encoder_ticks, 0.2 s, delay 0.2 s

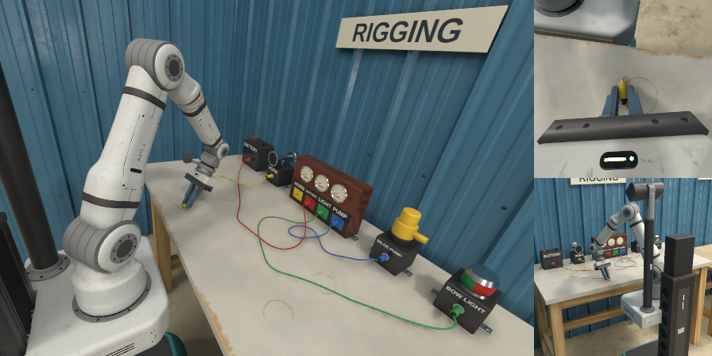R joints -35 21 119 12 70 -167, 311 224 17, -52 -13 -85, -24 97 0, 14. Torso joints 357. Base. Camera 81 -526 497, 55 72 -42, 82 -55 13
1655,2287,3406,2179,2849,153,14,357,0,0,2048

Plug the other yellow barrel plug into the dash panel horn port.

1682,2250,3403,2216,2877,214,0,357,0,0,2048
